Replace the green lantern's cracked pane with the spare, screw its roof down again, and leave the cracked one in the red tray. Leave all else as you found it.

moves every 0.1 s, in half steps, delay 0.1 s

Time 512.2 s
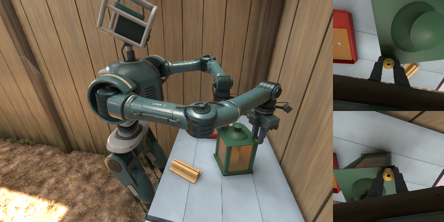C526 R583606385501600499512499401023e516557349 L551606412500600499461500408023e552545486

R498500500503612503500 L500500498502612500500
R498500500503614503500 L500500498502612500500
R498500500502614501500 L500500498502612500500
R498500500500612502500 L500500498502614500500
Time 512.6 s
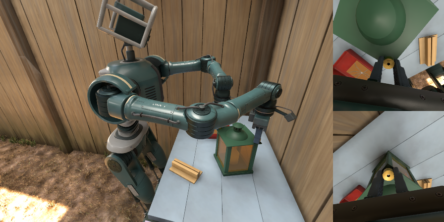C526 R583606385500600500435500424023e516558350 L551606412500600499406500467023e552545487

R498500500500612502500 L498500499502614500500
R498500500502612501500 L498500499502614500500
R498500500502614501500 L498500499502614501500
R500500500500612502500 L498500499502612501500
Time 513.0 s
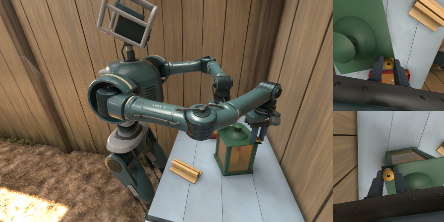C526 R583606385501600500400501497023e516559350 L552606412500600499412501548023e552546487

R500500500500612502500 L498500499502612501500
R500500500502606501500 L498500499502606501500
R500500500502568501500 L498500499502568501500
hold
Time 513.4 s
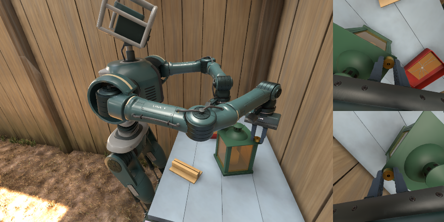C526 R583606385501600499427501568023e516560350 L552606412501600499470501595023e552547487

hold
hold
R500500500500454500510 L498500499500454500510e500490498
R500500500500408500500 L498500499500408500500
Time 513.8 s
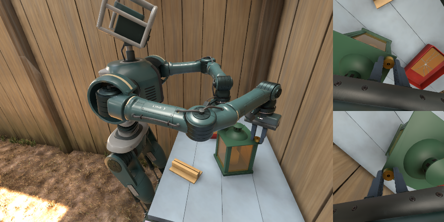C526 R583606385500600499427501568023e516560350 L552606412501600499471501596023e552547487

R500500500500390500500 L498500499500388500500
R500498500500388500500 L498500500500386500500
R500500500500388500500 L500500502500388500500
R500500500500388500500 L500500502498390500500
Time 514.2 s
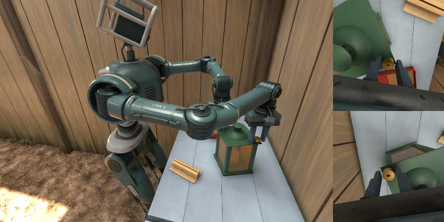C526 R583606385500600500400500494033e516559350 L551606411500600500411500545033e552546486

R500500500500388500500 L500500500498388499500
R500500500500388498500 L500500500500388498500e500492498
R500500500501388498500 L500500500500388500500
R500500500500388500500 L500500500500388500500
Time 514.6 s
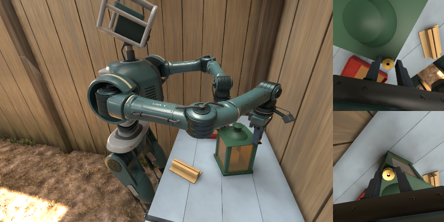C526 R583606385500600500436500423033e516557350 L551606412500600500406500465033e552546486

R500500500500388500500 L500502500500386498500
R500500502500388498500 L500500500500388498500
R500500500500388498500 L500500500498388499500e500492498
R500500500500388500500e498502500 L500500500498388499500
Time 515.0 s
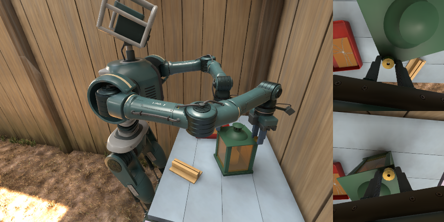C526 R583606385500600500503500400033e516556350 L551606412500600500453500412033e552545486

R500500500500388500500 L500500500500388500500
R500502500500388500500 L500500500500388500500
R500500500501388498500 L500498500500388498500
R498500500501388498500 L500500500500388498500e500490498
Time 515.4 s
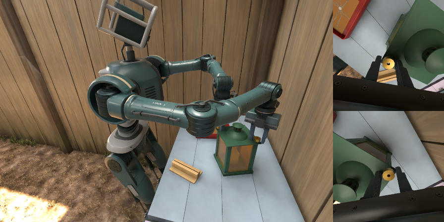C526 R583606385500600500576500435033e516556350 L551606411500600500534500406033e552544486

R500498498500388498500 L500500500498388500500
R500500500500402500467 L500500500498402500467
R500500500500478500500 L500500500500480500500
R500500500500562500500 L500500500500562500500
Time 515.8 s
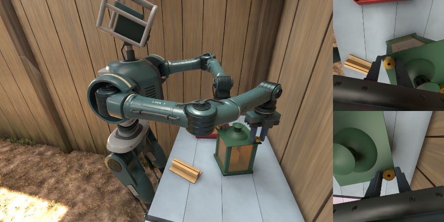C526 R583606385500600500599500511026e516555349 L551606412500600500592500460027e552543486

R500500498500606502500 L498500500500604500500
R498500499500614502500 L498500500502612500500
R498500499500614502500 L498500500502614501500
R498500499500612502500 L498500500502612501500
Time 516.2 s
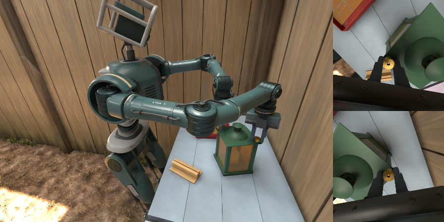C526 R583606385501600500581500441023e516555349 L551606412500600500540500409023e552544486

R498500499501612504500 L498500500502612501500
R498500499501612504500e501514506 L498500500502612501500
R496500499501612504500 L498500500502612501500
R496500501500612502500 L498500500502612501500
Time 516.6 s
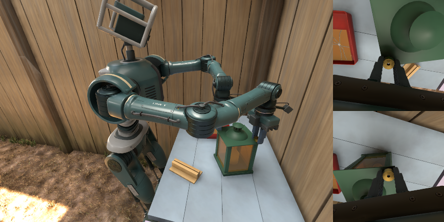C526 R583606385501600500521500402023e516557350 L551606412500600499470499405023e552545486

R496500501502612501500 L498500500502612500500
R496498501502612501500 L498500499502612500500
R496500501502612501500 L498500499502612500500e500494498
R499500502503612503500 L498500499502612500500
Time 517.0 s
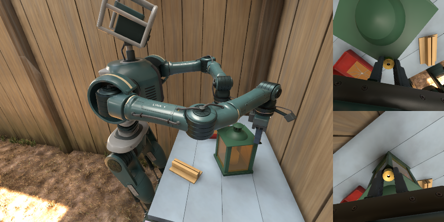C526 R583606385501600499442500418023e516558350 L551606412500600499409500458023e552546487

R499500502502612501500 L498500499502612500500
R499498502502612501500 L498500499502612500500
R499498502502612501500 L498500499502614501500
R499498502502612501500 L498500499502614501500
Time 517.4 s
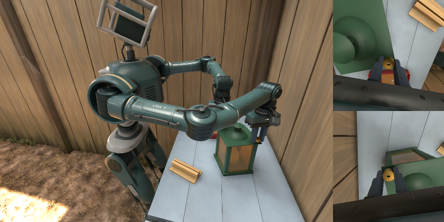C526 R583606385500600499400500498023e516559350 L552606412500600499412501547023e552546487

R499498502502612501500 L498500499502612501500
R500498502500596502510 L498500499502596501510
R500498502500520500500 L498500499500522502500
R500498502502438500500 L498500500500438500500
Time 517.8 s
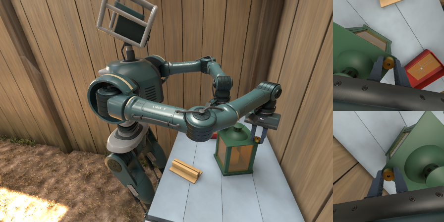C526 R583606385500600499423501563028e516561350 L551606411500600500465500594029e552547486

R500502500502396500500 L500500502500396500500
R500502500500388500500 L502500500500388500500
R500500500500388500500 L502500500500388498500e500492498
R500498500500388498500 L500500500500388498500
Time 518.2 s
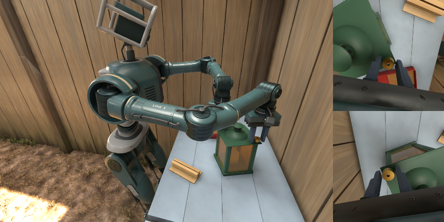C526 R583606385500600500400500495033e516560350 L551606411500600500411500546033e552547486

R500500500500388498500 L500500500498386499500
R500500500500388498500 L500500500498386500500
R500500500500388500500 L500500500500388500500
R500500498500388500500 L500500500500388500500e499488496
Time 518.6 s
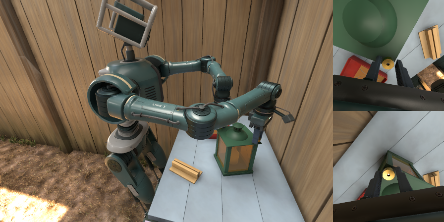C526 R583606385500600500436500423033e516558350 L551606412500600500407500465033e552546486

R500500500500388498500 L500500500500388498500
R500500500500388498500 L500500500500388498500
R500500500500388498500 L500500500500388498500
R500500500500388500500 L500500500498388499500
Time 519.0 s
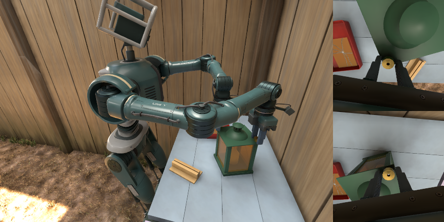C526 R583606385500600500514500401033e516557350 L551606411500600500463500407033e552544486

R500500500500388500500 L500500500498388499500
R500500500500386500500 L500500502500388500500
R500500500500388498500 L500500500500388500500
R500500500501388498500 L500500500500388500500
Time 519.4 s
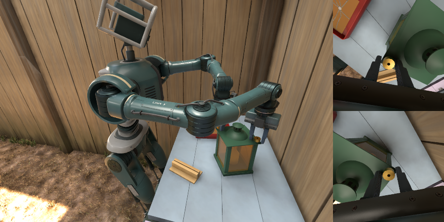C526 R583606385500600500576500435033e516556350 L551606412500600500534500406033e552544486

R500500500502388500500 L500500500500388498500
R500500500500402500467 L500500500500402498467
R500500500500476500500 L500500500500476500500
R500500500500558500500 L500500500500558502500
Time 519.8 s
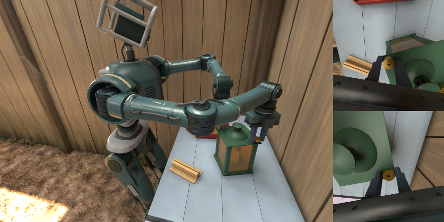C526 R583606385500600500600500509030e516555349 L551606412500600500591500458029e552543486

R500500498500598500500 L498500500500598502500e500500500
R498500499500606502500 L498500500500606502500
R498500499500606502500 L498500500500606502500
R498500500500606502500 L500500500502606501500
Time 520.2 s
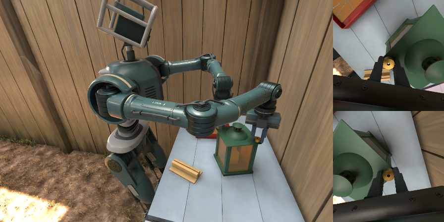C526 R583606385500600500589500454023e516555349 L551606412500600500554500416023e552543486

R498500500500606502500 L500500500502606501500
R498500500501606504500 L500500500502604501500
R498500500501604504500e499510504 L500500500502604501500
R498500500500604502500 L500500500502606501500
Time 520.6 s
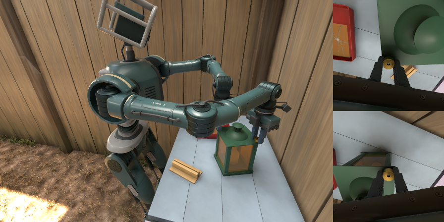C526 R583606385501600500521500402023e516556349 L551606412500600500470500405023e552545486

R498500500502606501500 L500500498502606500500
R498500500502608501500 L500500498502606500500
R498500500500608502500 L500500498502608500500
R498500500500608502500 L498500499502610501500
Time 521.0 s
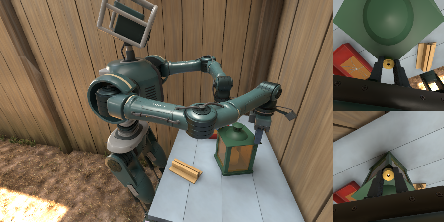C526 R583606385500600500456500410024e516558350 L552606412500600500418500443024e552546486

R500500500500608502500 L498500500500610502500
R500500500500608500500 L498500500500608502500
R500500500500608500500 L498500500500608500500
R500500500500606500500 L498500499500606500500
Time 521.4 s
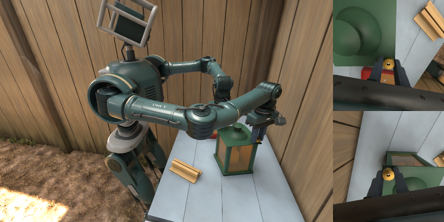C526 R583606385500600500403500476025e516558350 L552606412500600500404500527025e552547486

R500500500500608502500 L498500499502608501500
R500500500500602502500 L498500500502602501500
R500500500500564500500 L500500500500564500500
L500500502500524500500
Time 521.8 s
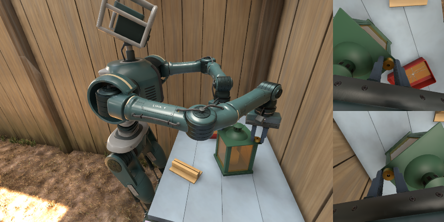C526 R583606385500600500411500546024e516560350 L551606412500600500446500584024e552547486

L500500500
R500500500500504500500
hold
hold
R500500500500532500500 L500500500500532500500
